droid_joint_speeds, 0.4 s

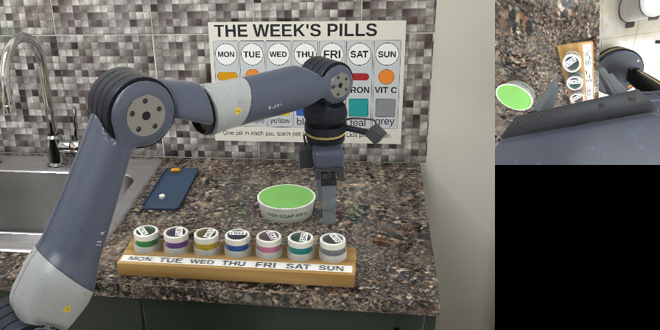R joints 45 38 52 0 90 -148, 438 -381 995, 0 -1 -100, -98 -22 0, 80. Torso joints 383. Base. Camera -657 -502 1535, 90 21 -39, 21 -98 -4

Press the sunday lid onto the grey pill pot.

[0.01, -0.36, 0.26, 0.00, 0.10, -0.01, 0.27, 0.000, 0.000, 0.000, 0.000]
